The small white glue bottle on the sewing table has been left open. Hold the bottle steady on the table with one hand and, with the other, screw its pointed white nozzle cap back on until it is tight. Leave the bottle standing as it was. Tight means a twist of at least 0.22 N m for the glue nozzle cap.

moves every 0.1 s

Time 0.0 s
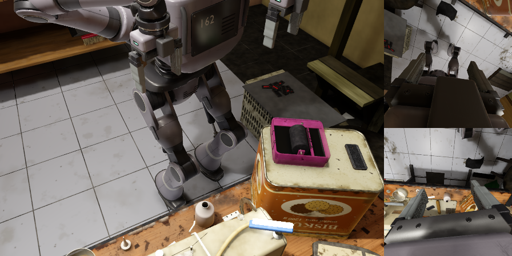C545 R480612403499600500575500567094e414572425 L560607442499600499426499433094e586565508

R500500500500500500475 L500500500500500500469
R501501499500502500500 L499501499499501500500
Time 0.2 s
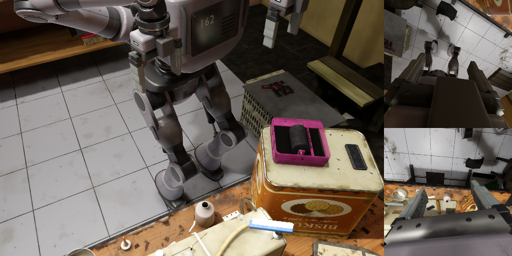C545 R480612403499600500575500567094e414572425 L560607442499600499426499433094e586565508

R502502497501506500500 L498503496497502500500
R504504492502513500500 L496507492494503499500
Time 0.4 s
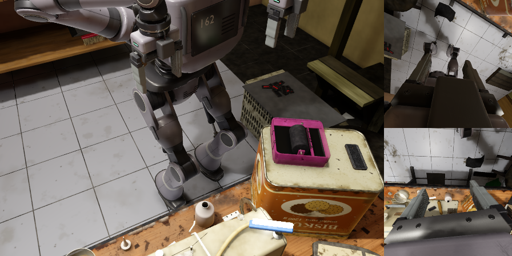C545 R481612402499600501579500562074e414572425 L559608441500600496425497434063e586565508

R506506488503521500500 L494511488491505498500
R509509483504529500500 L491515483488508498500
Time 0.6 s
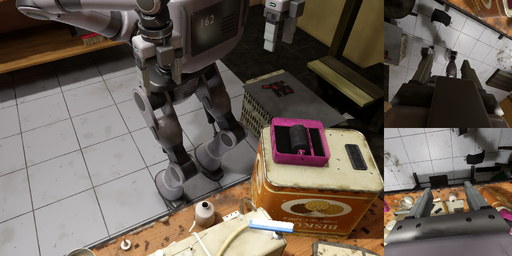C545 R482614399500600504589498546069e416570425 L557610437501599489422494438063e587566508

R512511480505535500500 L489519478484511498500
R513513477505539500500 L486523473480513497500
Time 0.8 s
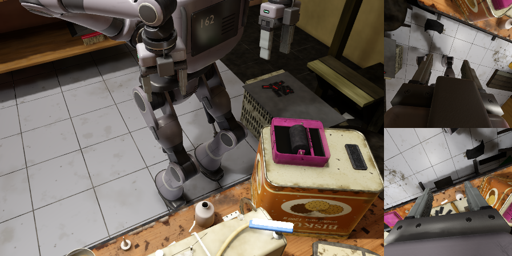C545 R485616394501600508598497519069e420568424 L555615432502597476416488447063e588567508

R514513476505541500500 L483526470477514496500
R514513476506542500500 L481527468475515496500
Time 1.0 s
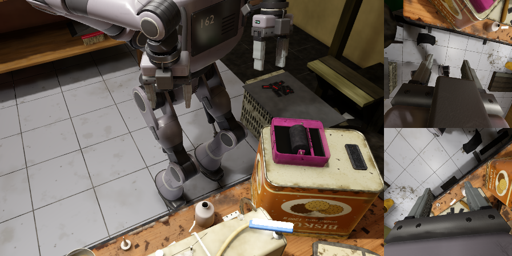C545 R488619389504599511599498488069e424566422 L551621425502591459410483459063e590568508

R514513476506541500500 L481527468475515496500e503506497
R514513476505541498500 L481526468475515496500e499506494
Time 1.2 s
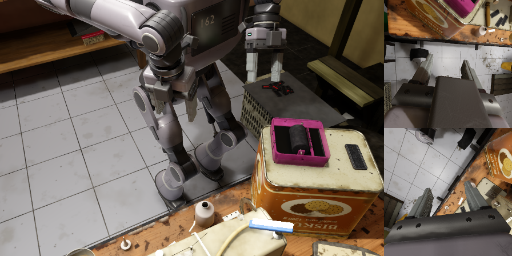C545 R491622384508599514591499458069e429565420 L547627418499582442406480473063e591570507

R515513475505541495500 L480525468474516496500
R515512476504538493500 L480524470475515496500e494510487
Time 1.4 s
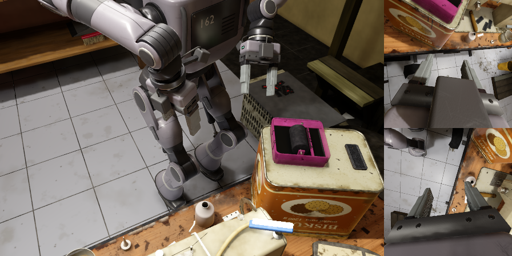C545 R495625378516598514573497432069e432565419 L543632411494569428403479489063e590572505

R514510478503534491500 L481522474478514497500
R514509478503533490500 L481521476480514497500e512543480
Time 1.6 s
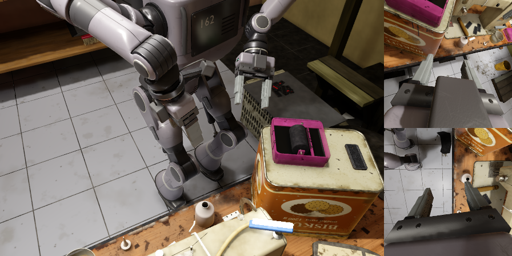C545 R498627373526596511554495416069e432566418 L538637406487558419402481502063e589576501

R515510476503535489500 L482521474478514497500e522570479
R515511475503535489500 L483521473477513497500e519579483
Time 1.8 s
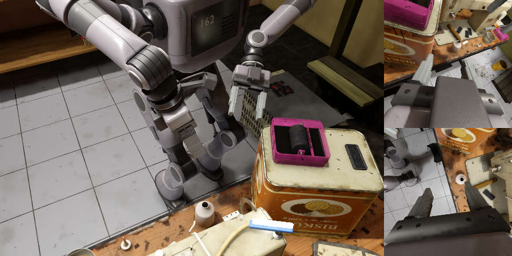C545 R501630368536593505529494404069e432567417 L534642401479545413402485516063e594590497

R511508481502529491500 L487516480482510498500e510565490
R507506486501521494500 L489509487488507498500e507560497
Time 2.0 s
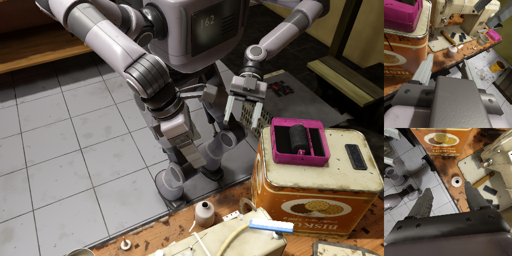C545 R503631364542591498509494401069e432567416 L531645397473535410404489524063e596604494

R507504488501517495500 L493506490490505498500e505576504
R507505488501516495500 L495508490491504499500e496587509
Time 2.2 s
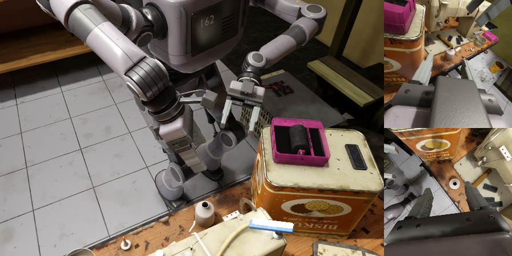C545 R505632361544589494496495400069e433567416 L529646395470529409405492529063e597620495

R506506487502518494500 L496510489491505499500e484585513
R507506484502522493500 L494511488490506498500e475571513
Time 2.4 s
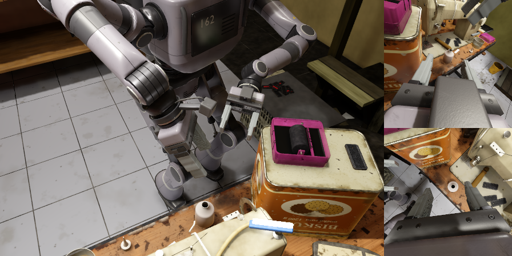C545 R506634358547587488481497402069e433567416 L528649392466523409406495533063e594638497

R507506485502521494500 L495510489490505498500e477546509
R506504489501515496500e504499499 L496507493492504499500e485524505
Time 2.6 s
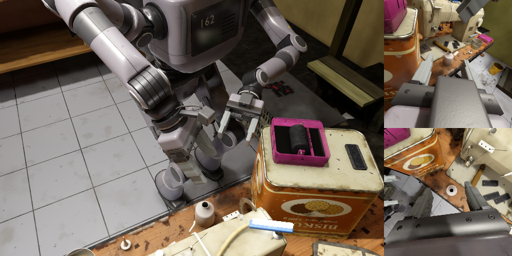C545 R508635355549586482466500406069e435566416 L527651390463517409407499537063e588648499

R503502494500509497500e500502498 L497504497496502499500
hold
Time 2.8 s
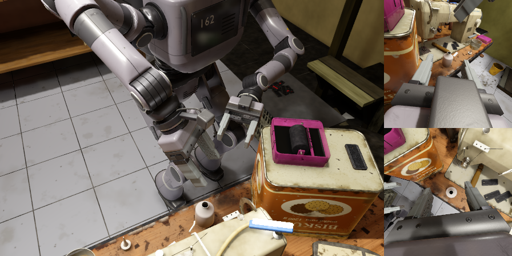C545 R508635354549585480462500407069e435566416 L526651390462515409408500538063e587651500

hold
R500500500
hold
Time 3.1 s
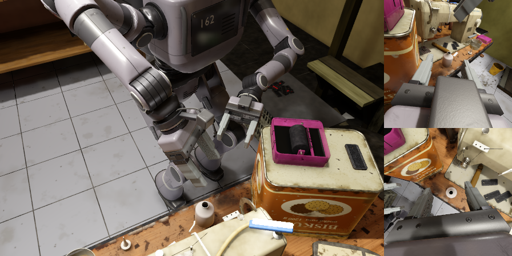C545 R508635354549585479462500408069e435566416 L526651390462515409408500538063e587651500

R500502500 L500502500
R500506500e500506500 L500506500e499507500
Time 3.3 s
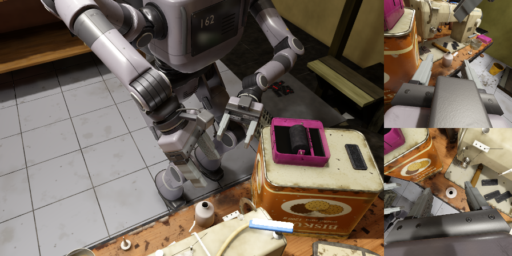C545 R508635354549585479462500408069e435567416 L526652390462515409408500538063e587651500

R500514500e500514500 L500514500e499515500
R500521500e500520500 L500520499e499521500
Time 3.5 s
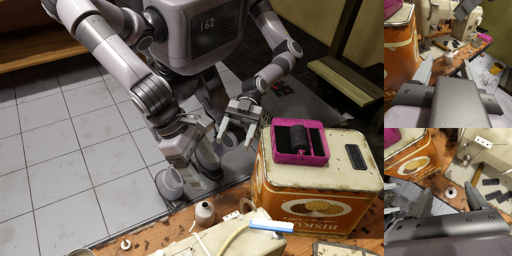C545 R508640354549585479462500408069e435569416 L526656390462516409408500538063e586654500

R500525500e500522499 L500525499e499523501
R500524500e500522499 L499524500e499523501
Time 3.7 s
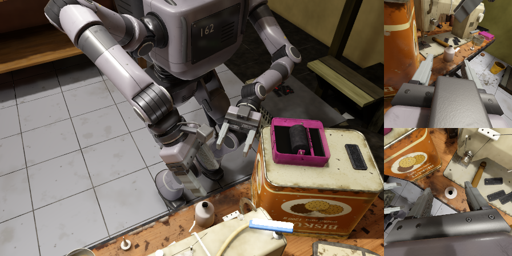C545 R508644354549585480462500408069e435574415 L526660390462516409408500538063e586659500

R500523500e500521499 L499523501e500522501
R500520500e500520500 L500520500e500520500
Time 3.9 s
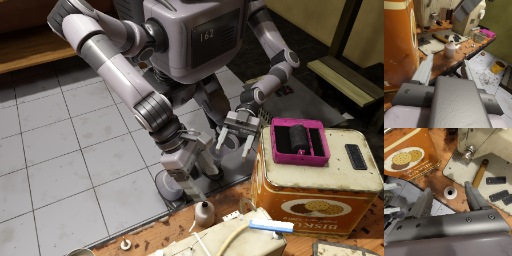C545 R508649354549585480462500408069e435579415 L526665390462516409408500538063e586664500

R500519500e500520500 L501519500e501519500
R500519500e500520500 L500519500e501520500
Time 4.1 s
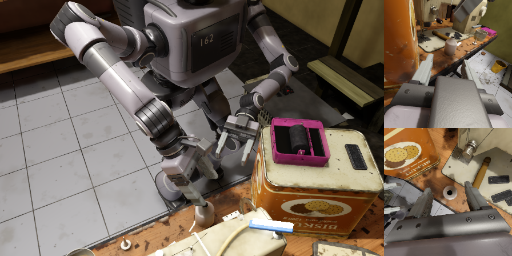C545 R508653354549585480462500408069e435583415 L526670390462516409408500538063e586668500

R500519500e500520500 L500519500e500520500
R500519500e500519500 L500519500e500520500
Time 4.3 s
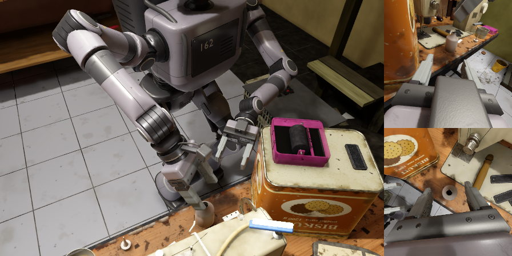C545 R508659354549585480462500408069e435588415 L526675390462516409408500538063e586673500

R500518500e500519500 L500518500e501519500
R500515500e500518501 L500515500e502517499
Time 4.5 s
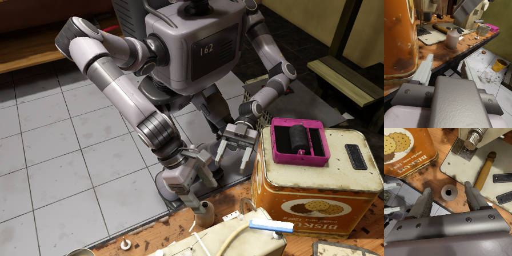C545 R508663354549585480462500408069e435592415 L526679390462516409408500538063e586677500

R500508500e500512502 L500508500e502511499
Le501504499
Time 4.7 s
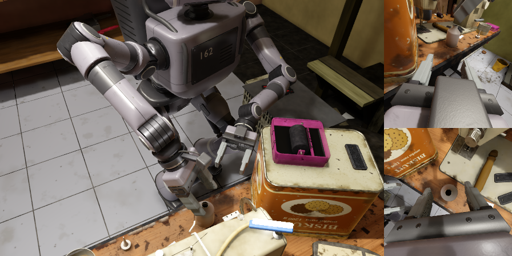C545 R508664354549585480462500408069e435595416 L526680390462515409408500538063e586680500

hold
hold
hold
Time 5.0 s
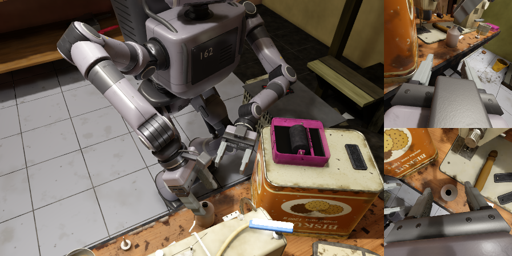C545 R508664354549585480462500408069e435595416 L526680390462515409408500538063e587680500

hold
R500504501
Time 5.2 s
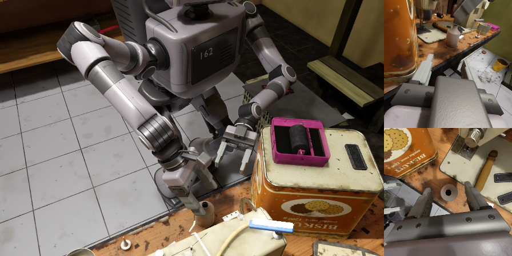C545 R508664354549585480462500408069e435595416 L526680390462516409408500538063e587680500

R500509502
R499517502
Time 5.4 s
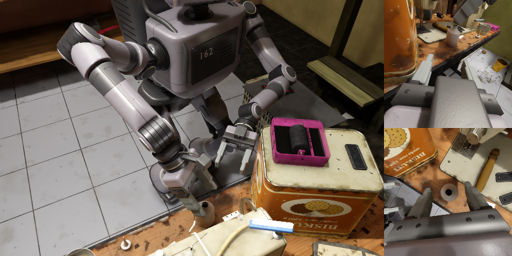C545 R508666354549585479462500408069e435596416 L526680390462516409408500538063e586680500

R499524502
R500528501
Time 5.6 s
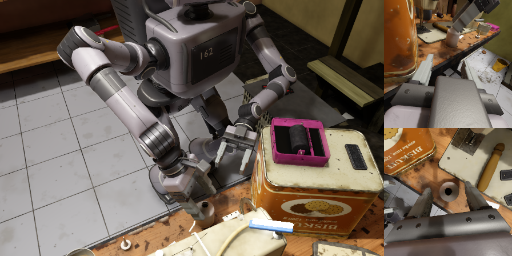C545 R508672355549585480462500408069e435597414 L526680390462516409408500538063e586680500

R500526500
R500519500
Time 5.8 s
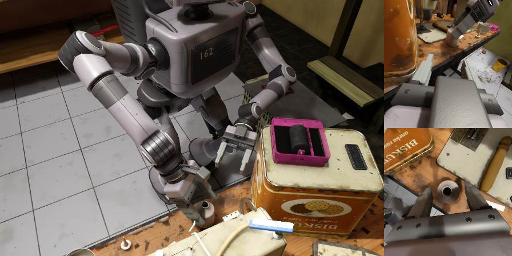C545 R508677355549585480462500408069e436599412 L526680390462516409408500538063e586680500

R500511500
R500505500
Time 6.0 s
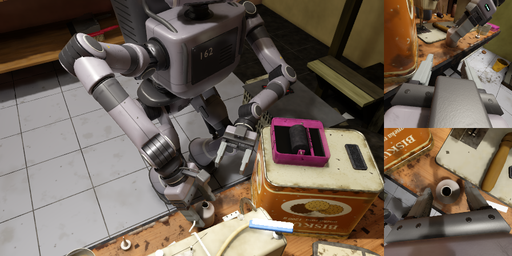C545 R508679355549585479462500408069e436600412 L526680390462516409408500538063e586680500

hold
hold
R500500500500500500497
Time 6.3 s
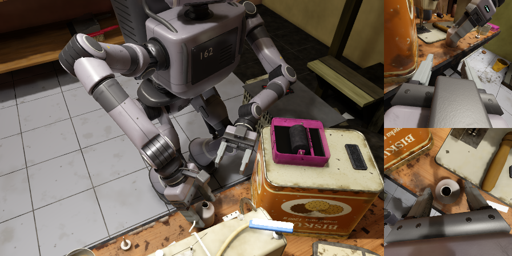C545 R508680355549585479462500408069e436600411 L526680390462516409408500538063e586680500

hold
hold
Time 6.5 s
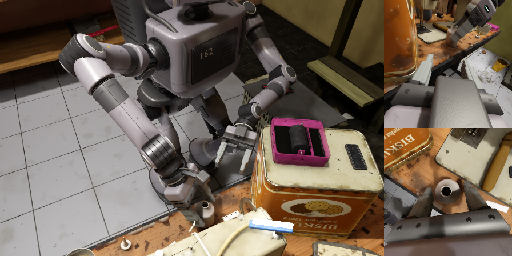C545 R508680355549585479462500408066e436600411 L526680390462516409408500538063e586680500

R500500500500500500497
hold
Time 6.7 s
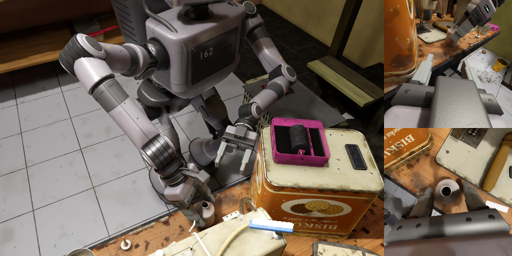C545 R508680355549585479462500408063e436600411 L526680390462516409408500538063e586680500

R500500500500500500497
hold
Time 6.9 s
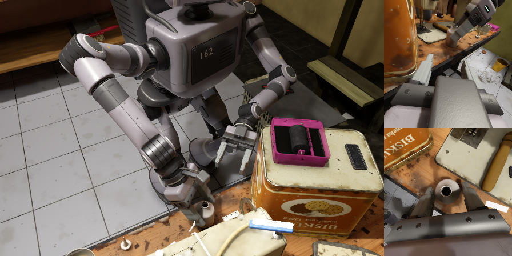C545 R508680355549585479462500408060e436600411 L526680390462516409408500538063e586680500

R500500500500500500497
hold
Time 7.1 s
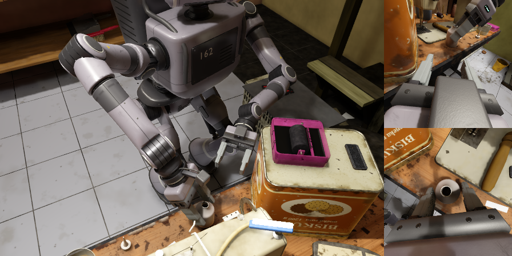C545 R508680355549585479462500408057e436600411 L526680390462516409408500538063e586680500

R500500500500500500497
hold
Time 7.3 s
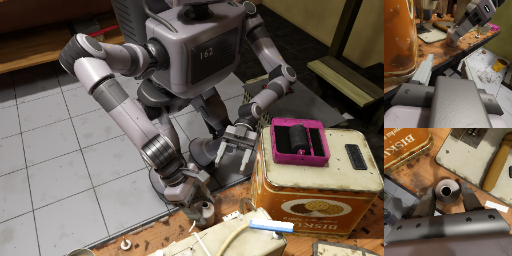C545 R508680355549585479462500408054e436600411 L526680390462516409408500538063e586680500

R500500500500500500497
hold
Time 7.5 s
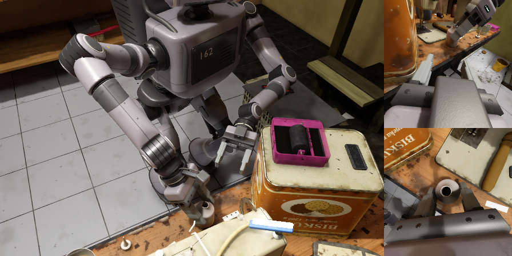C545 R508680355549585479462500408051e436600411 L526680390462516409408500538063e586680500

R500500500500500500497
hold
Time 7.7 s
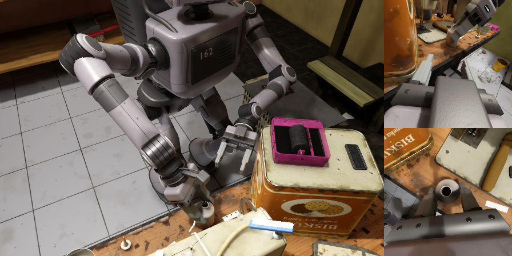C545 R508680355549585479462500408048e436600411 L526680390462516409408500538063e586680500

R500500500500500500497
hold
R500500500500500500497
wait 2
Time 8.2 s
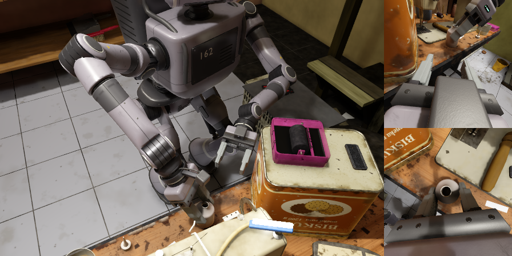C545 R508680355549585479462500408047e436600411 L526680390462516409408500538063e586680500

R501498502 L499501499
R503497505 L499501497
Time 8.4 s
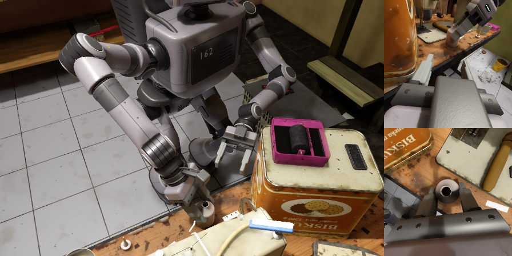C545 R509679355549585479462500408047e436600412 L526680389462516409408500538063e586680499

R507497510 L498501494
R510498515 L497502490
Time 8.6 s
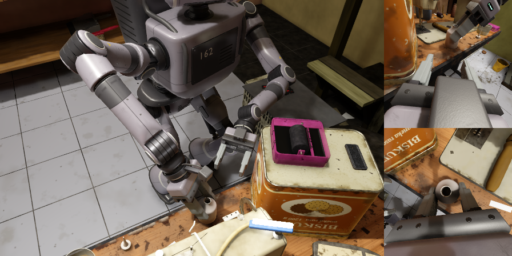C545 R510679357549585480462500408047e437599412 L526680388462516409408500538063e585679499

R514498520 L497503487
R517499525e509489505 L496503485
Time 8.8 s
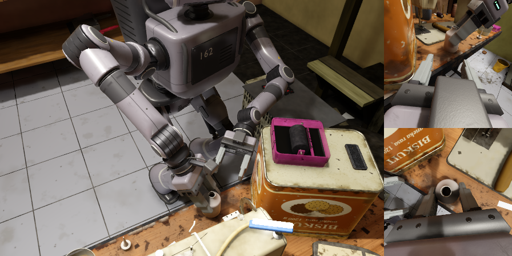C545 R514678363549585479462500408047e439596414 L525681385462515409408500538063e584678497

R519500527e507492504 L496503484
R518500526501500500500e507493504 L495504484
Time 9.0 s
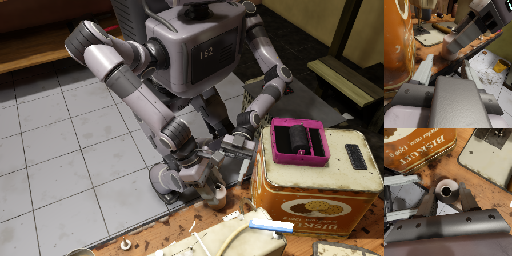C545 R517679367549585479462500408047e440594415 L524682382462515409408500538063e581677494

R515500522e507495503 L496503486
R512501518e506496502 L497501489
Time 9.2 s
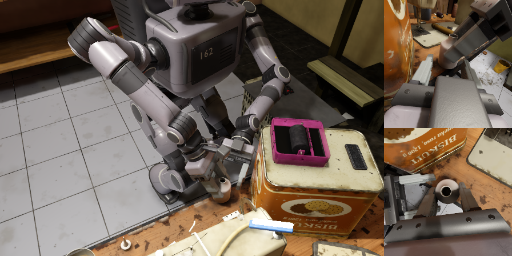C545 R520679372549585480461500408047e442593416 L523682379462515409408500538063e578675492

R508502512e504498500 L498502493
R505503507e502500499 L499501496
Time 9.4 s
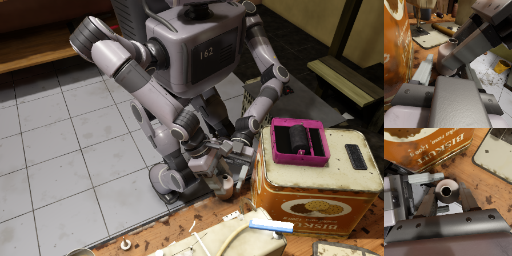C545 R522679375549585480461500408047e443592416 L523683377462515409408500538063e577674491

hold
L500500500500501500500
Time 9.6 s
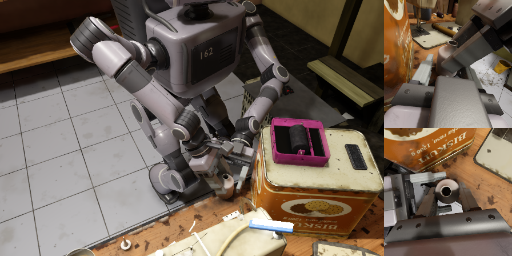C545 R523680376549585480461500408047e444592416 L523683376462515409408500538063e576674491

R500500500 L499500500
hold
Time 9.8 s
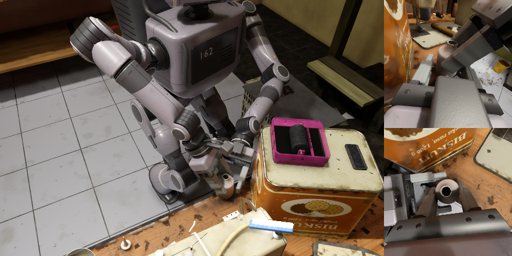C545 R523680376549585480461500408047e444592416 L523683376462515409408500539063e577673491

R500500500500500500492
hold
R500500500500500500492 Le502496499
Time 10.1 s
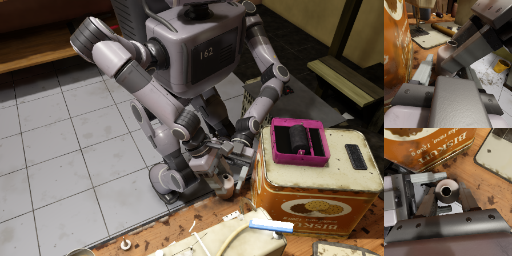C545 R523680376549585480461500408047e444592416 L523683376462515409408500539063e577673490

hold
R499500499 L499501498
